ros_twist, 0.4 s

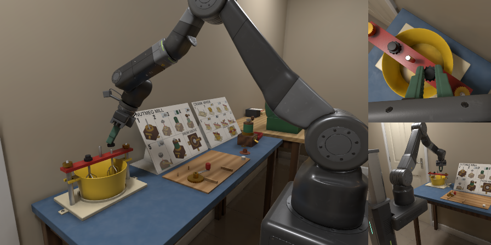R 733 118 199, 37 32 -87, 64 -77 -1, 16. Base. Camera 33 582 434, 60 -77 -21, -79 -61 0

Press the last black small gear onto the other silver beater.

twist: {linear: {x: 0.001, y: 0.001, z: -0.011}, angular: {x: 0.00, y: 0.00, z: 0.00}}
gripper: {position: 0.000}
cmd_vel: {linear: {x: 0.000, y: 0.000}, angular: {z: 0.000}}
